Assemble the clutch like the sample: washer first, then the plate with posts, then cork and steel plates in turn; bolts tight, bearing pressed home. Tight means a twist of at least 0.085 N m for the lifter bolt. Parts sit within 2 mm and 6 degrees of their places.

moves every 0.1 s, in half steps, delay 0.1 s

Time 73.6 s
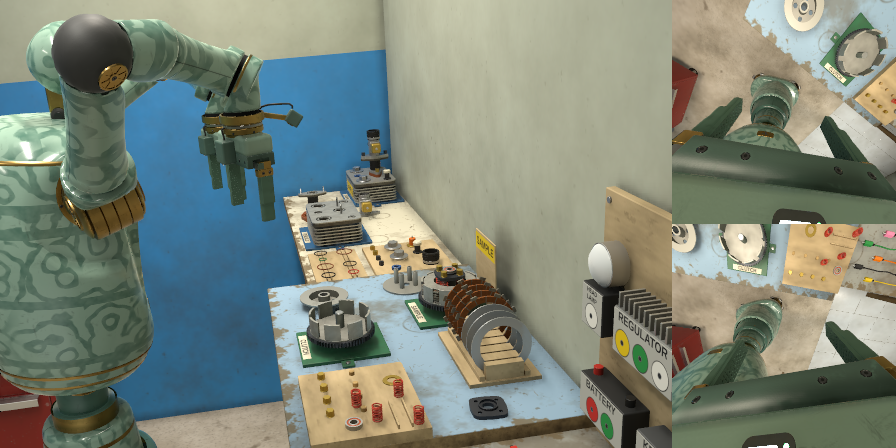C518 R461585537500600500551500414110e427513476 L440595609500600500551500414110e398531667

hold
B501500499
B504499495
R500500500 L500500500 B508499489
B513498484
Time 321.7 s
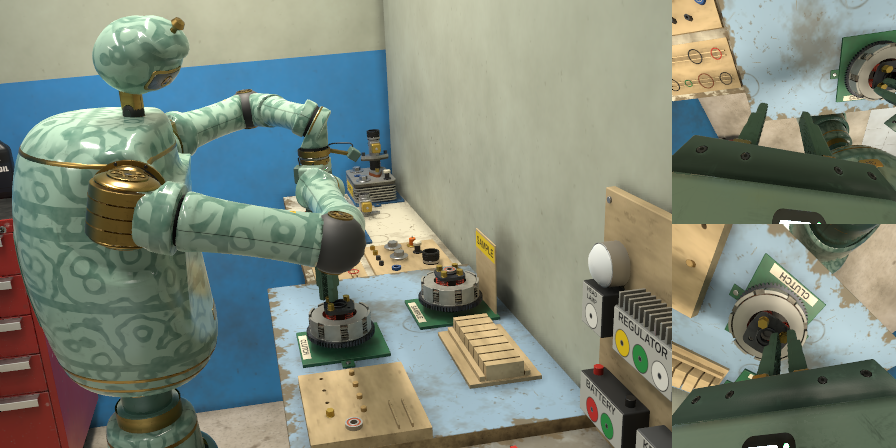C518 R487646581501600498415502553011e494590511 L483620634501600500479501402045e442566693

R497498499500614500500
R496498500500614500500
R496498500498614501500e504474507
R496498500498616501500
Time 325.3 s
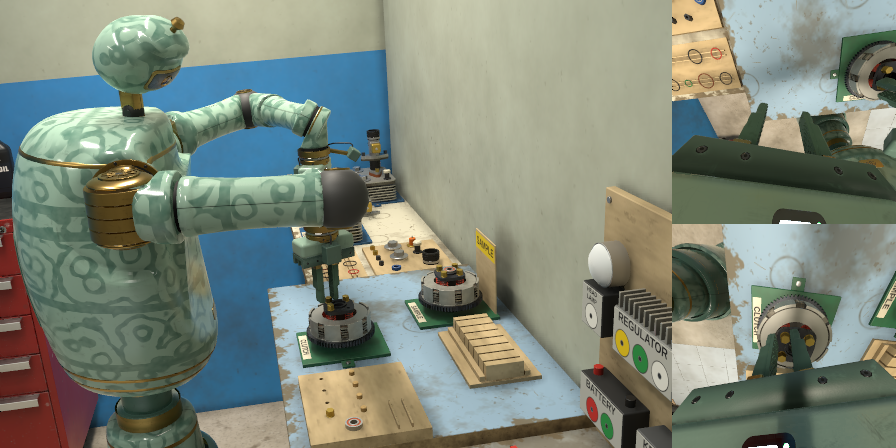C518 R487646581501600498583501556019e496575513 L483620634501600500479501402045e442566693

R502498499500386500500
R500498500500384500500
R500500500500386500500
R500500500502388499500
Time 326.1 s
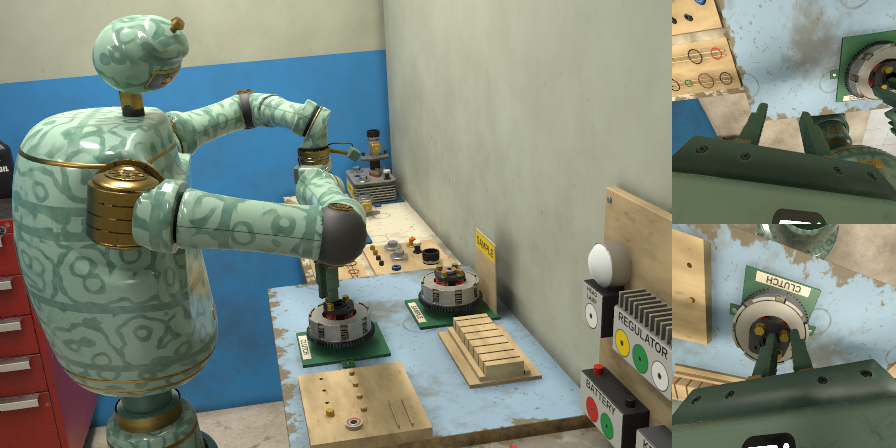C518 R488646581501600498438502579019e494588510 L483620634501600500479501402045e442566693

R500500500500386500500
R500500500500384500500
R497502499500394500500
R497500499500434500500
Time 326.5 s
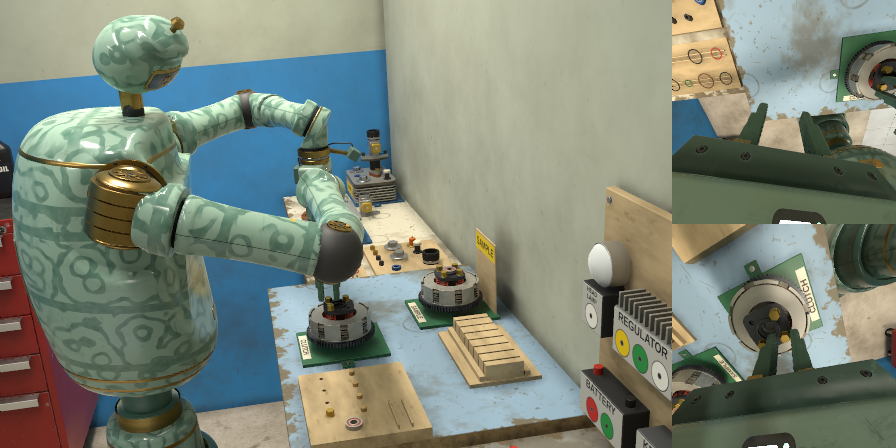C518 R488646581501600498400500493019e492595511 L483620634501600500479501402045e442566693

R500498500500478500481
R500500500500500500500
R500500500500514500500
R499500498500552500500e504494498
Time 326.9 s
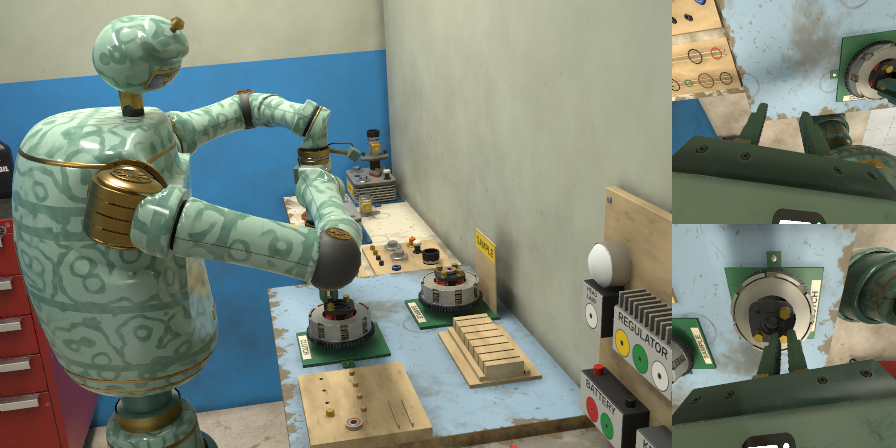C518 R487646581501600498407500464011e492597511 L483620634501600500479501402045e442566693

R499500498500592500500
R499500498500608500500
R497500499499612498500
R497500499499612498500
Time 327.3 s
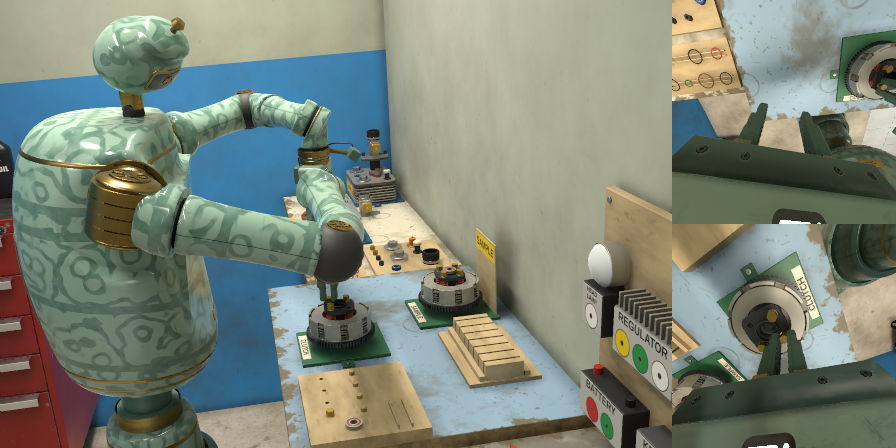C518 R487646581500600498402501521011e493594510 L483620634501600500479501402045e442566693

R497498499500612500500
R497498499500612500500e505474502
R497500499498612501500
R497500499498612501500
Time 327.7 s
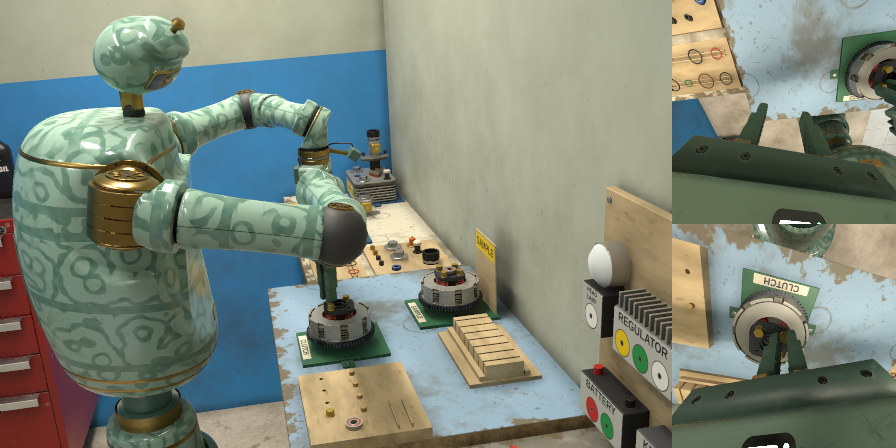C518 R487646581501600498452502588011e495587510 L483620634501600500479501402045e442566693

R496500500497612499500
R495500498497610499500
R495500498500612500500
R496500497500612500500
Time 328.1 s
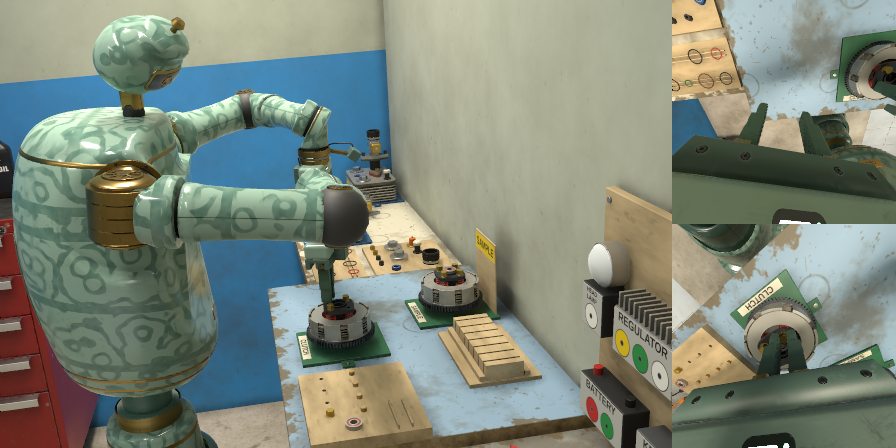C518 R487646581501600498523502597011e496580512 L483620634501600500479501402045e442566693

R496500497498612501500e501476506
R496502497499612503500
R495502498499612503500
R494502496498612501500
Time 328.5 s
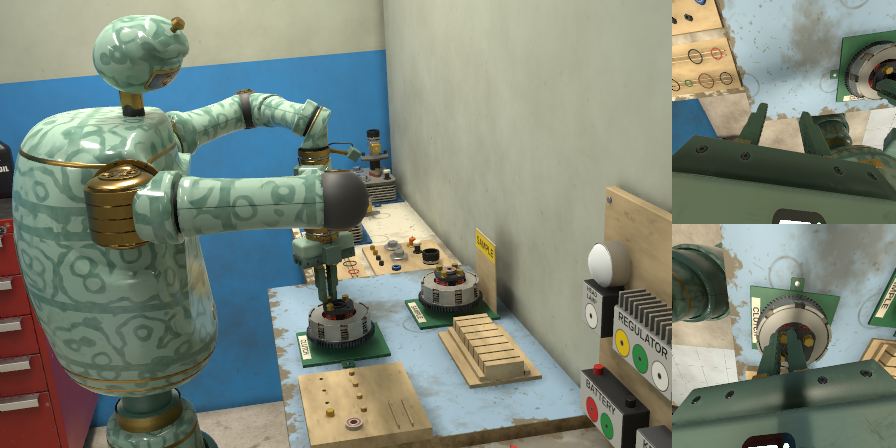C518 R487646581501600499593499537011e496574512 L483620634501600500479501402045e442566693

R496502495498612501500
R496502497499612503500
R496502495499608503500
R496500495498586501500
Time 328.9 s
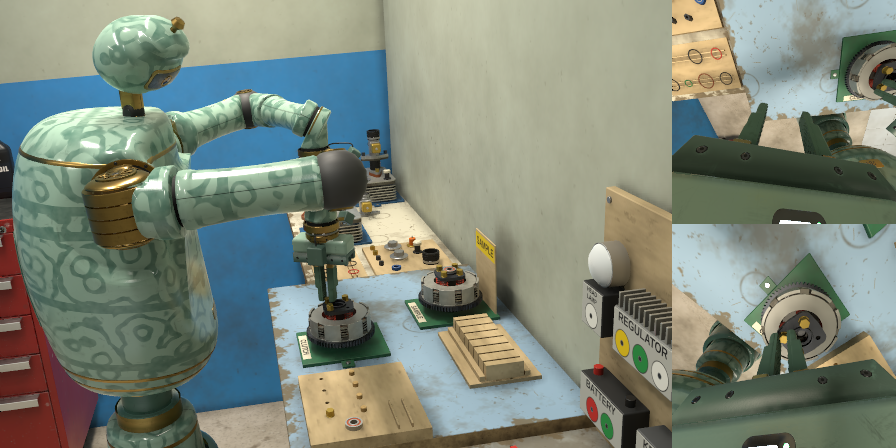C518 R487646581501600499589498454011e496567515 L483620634501600500479501402045e442566693

R496500497498558501500
R496502497498530501500
hold
hold
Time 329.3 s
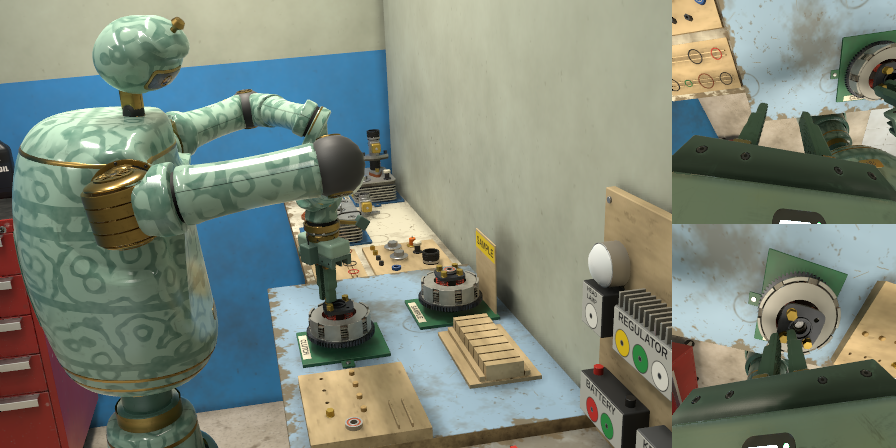C518 R488646581501600498558498419011e495563516 L483620634501600500479501402045e442566693

R499500498500500500500
hold
hold
hold
R500500500500500500500
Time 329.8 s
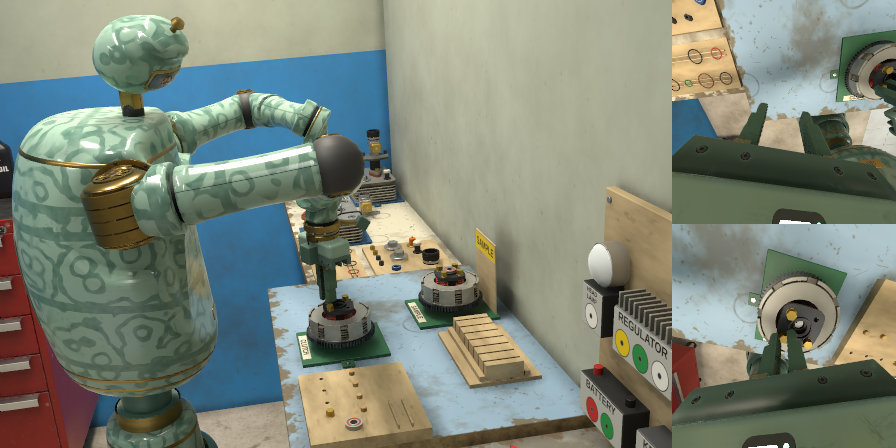C518 R488646581501600498558498418011e495563516 L483620634501600500479501402045e442566693

hold
hold
hold
R497500499500500500510
R497500499500500500508
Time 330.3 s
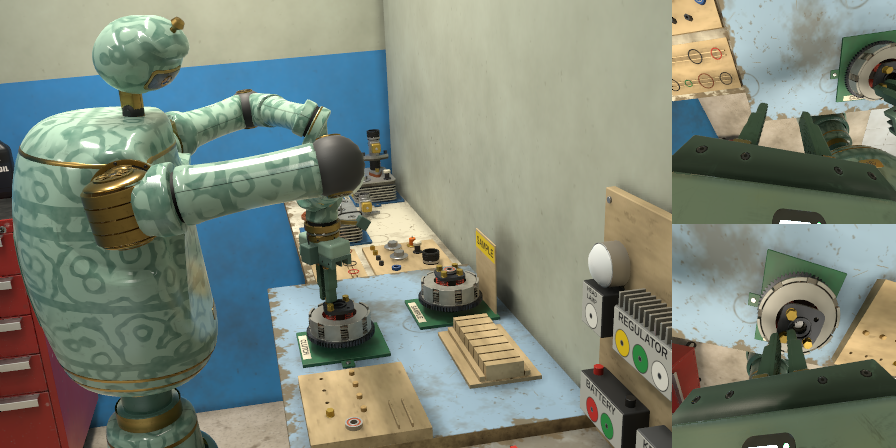C518 R488646581501600498558498419011e495563516 L483620634501600500479501402045e442566693

hold
R499488498
R496474497
R497468488500494500500
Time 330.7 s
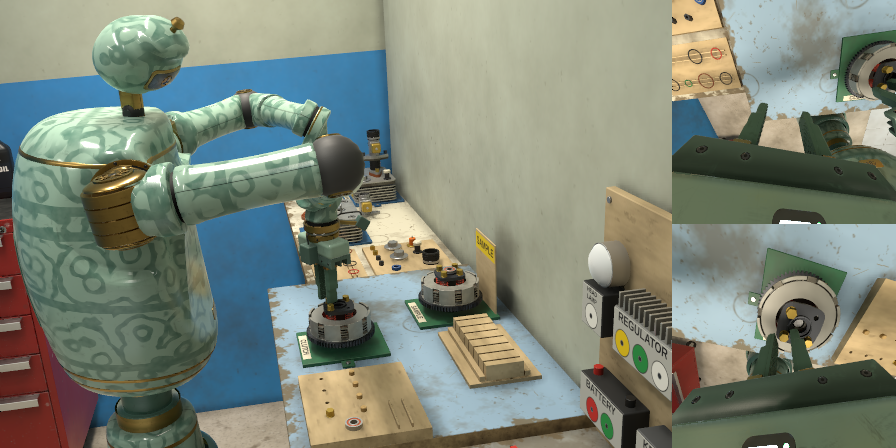C518 R487645581501600498558498419019e495562516 L483620634501600500479501402045e442566693

R498470474500484500500
R501484444498466501500
R503498411500444500505
R502510390500430500500
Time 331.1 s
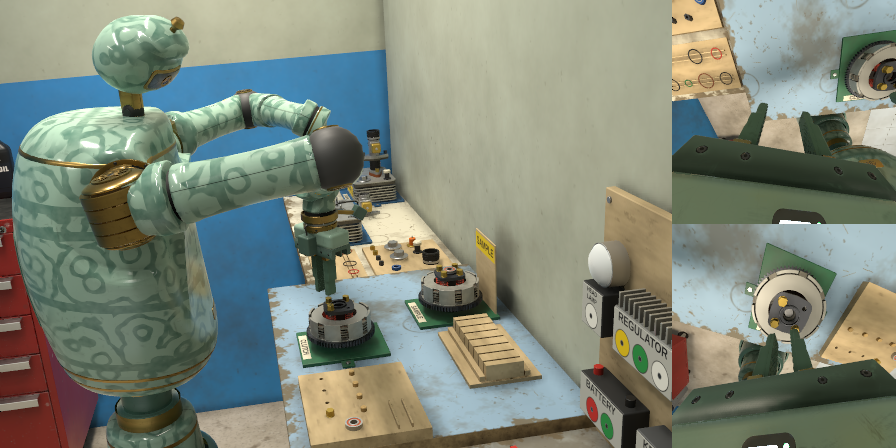C518 R487640577501600498565498424019e495559509 L483620634501600500479500402045e442566693

R502518381500426500500
R503524383498426501500
R502528386497426499500
R501530384497424499500
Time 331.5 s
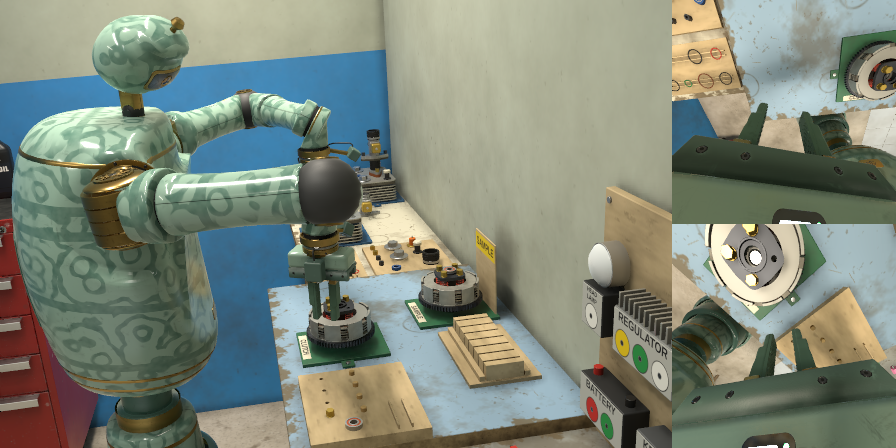C518 R487643550500600499596499473024e492565482 L483620634501600500479500402045e442566693

R502530381497426499500
R503530383497428499500
R503530392497430499500
R502526412498442501500
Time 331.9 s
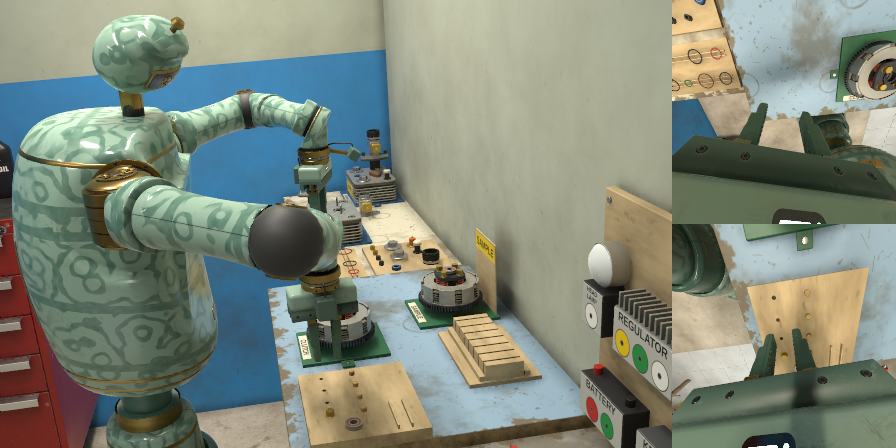C518 R486649527501600498597500522024e478572457 L483620634501600500479500402045e442566693

R501522435498458501500
R501518457499474498500
R500514478499484498500
R500508491
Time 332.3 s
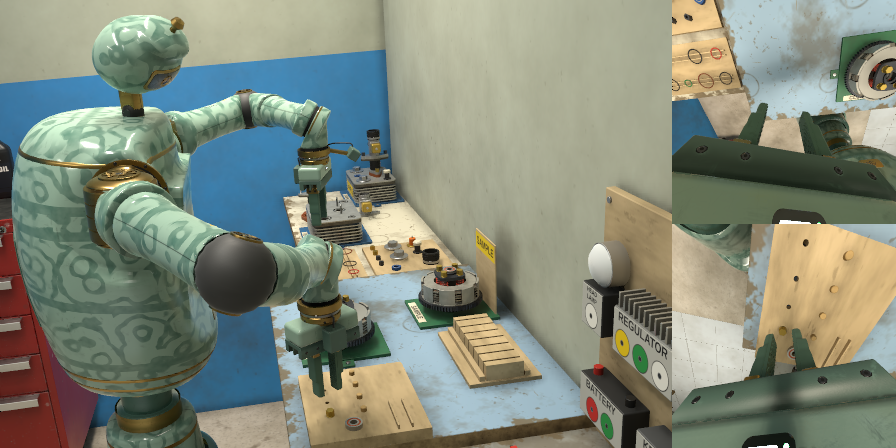C518 R486655509501600498581500559024e466575445 L483620634501600500479501402045e442566693

R500502496
hold
hold
hold
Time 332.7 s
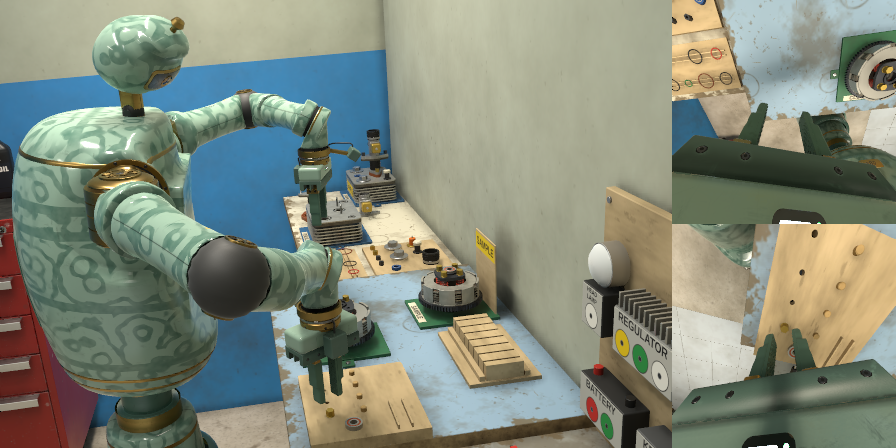C518 R486656508501600498579501561024e465576445 L483620634501600500479501402045e442566693

R499510503
R499522503
R500528500
R500528500
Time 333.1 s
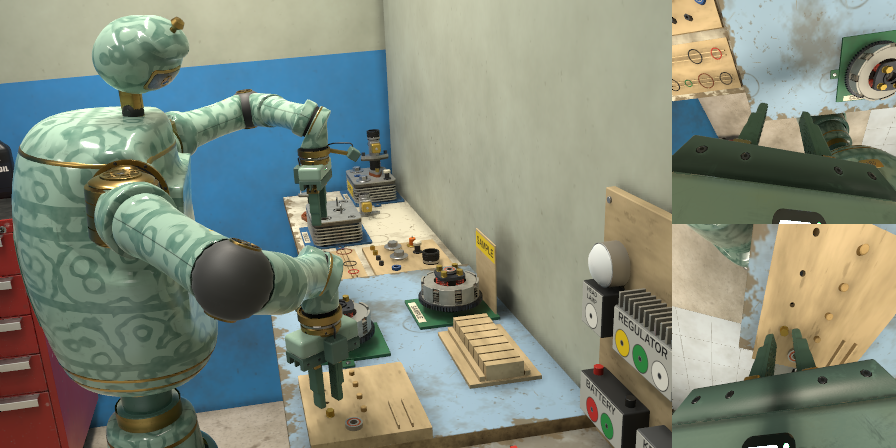C518 R486659508501600498579501561024e465577445 L483620634501600500479501402045e442566693

R498520501
R498512501
R500506500
hold
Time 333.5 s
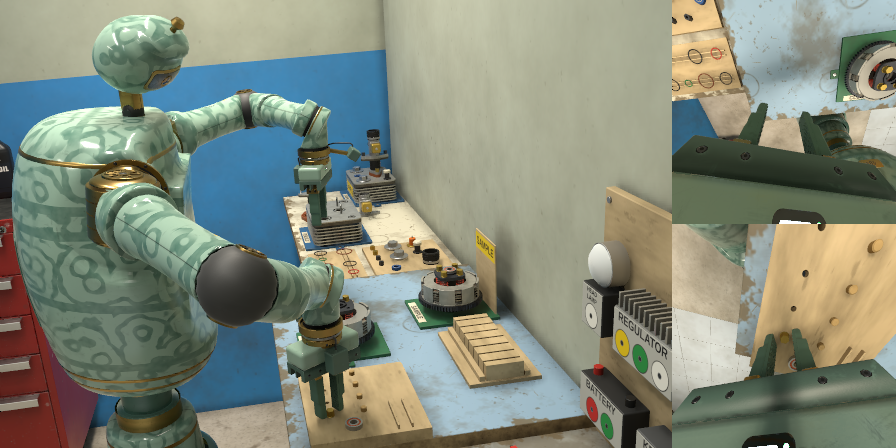C518 R486663508501600498579501561024e466579446 L483620634501600500479501402045e442566693

hold
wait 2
R500498500500500500476
hold
hold
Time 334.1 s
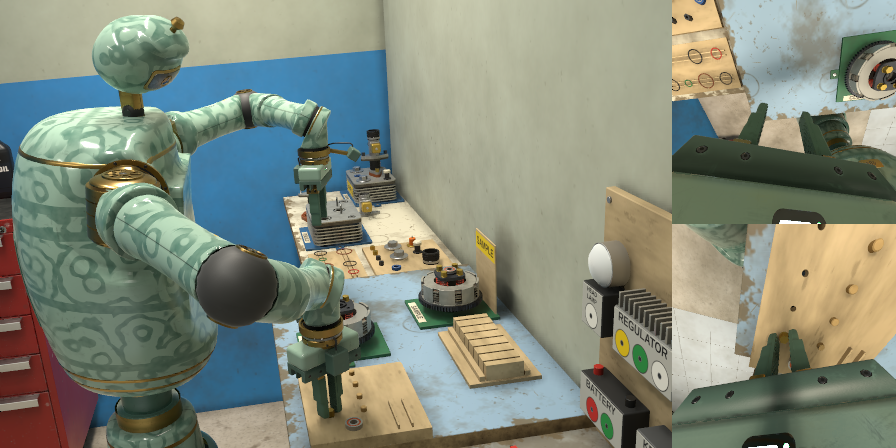C518 R486663508501600498579501561011e466579446 L483620634501600500479501402045e442566693

hold
R498490501
R498474501
R499458503500496500500
